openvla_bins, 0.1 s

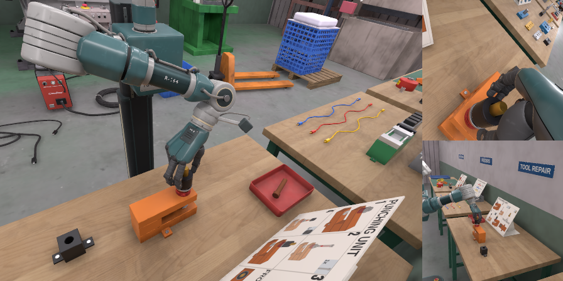R -67 92 584, -15 78 61, -60 42 -68, 50, tips 14 14 124, 24 79 126, 6 80 125, -10 41 59, -21 39 54. Base. Camera 593, 14 -78 -61

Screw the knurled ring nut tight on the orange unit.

128 128 128 130 114 117 133 128 128 128 128 128 128 128 128 128 128 128 128 128 128 128 128 128 128
